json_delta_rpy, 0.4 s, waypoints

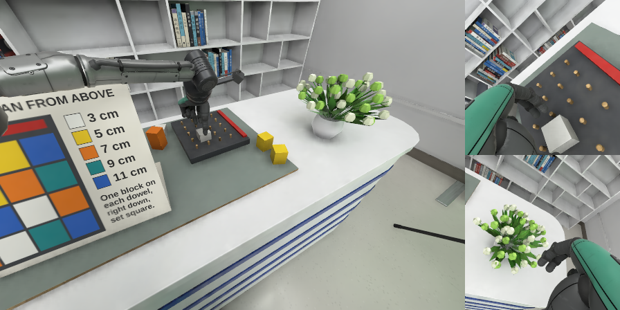R 579 -468 402, -1 1 -100, 98 20 -1, 63, tips 15 8 125, 24 86 126, 6 85 125, -10 40 66, -21 39 59. L 727 104 88, 0 2 -100, -89 -45 -1, 57, tips 16 -11 124, 24 -83 125, 7 -83 125, -10 -42 59, -22 -41 54. Base. Head 0 22. Camera 246 0 386, 75 0 -67, 0 -100 0

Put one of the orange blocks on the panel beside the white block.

{"right": {"position": {"x": -0.4, "y": 0.1, "z": 0.2}, "grip": 0.66, "thumb": {"thumb_x": 0.1, "thumb_y": -0.2, "thumb_z": 0.0}, "index": {"index_x": 0.1, "index_y": -0.4, "index_z": 0.0}, "middle": {"middle_x": 0.0, "middle_y": 0.2, "middle_z": 0.0}, "ring": {"ring_x": -0.1, "ring_y": 0.4, "ring_z": -0.9}, "little": {"little_x": 0.7, "little_y": 0.1, "little_z": -0.6}}, "left": {"position": {"x": -20.3, "y": 53.2, "z": 82.5}, "rotation": {"roll": -0.5, "pitch": -0.8, "yaw": -9.1}, "grip": 0.65, "thumb": {"thumb_x": 0.1, "thumb_y": 3.2, "thumb_z": -0.1}, "index": {"index_x": 0.0, "index_y": -2.3, "index_z": -0.1}, "middle": {"middle_x": 0.0, "middle_y": -2.6, "middle_z": 0.0}, "ring": {"ring_x": 0.1, "ring_y": 1.0, "ring_z": 6.1}, "little": {"little_x": 0.4, "little_y": 1.0, "little_z": 4.6}}, "base": {"forward": 0.1, "left": -0.2, "turn_left": 0.0}}
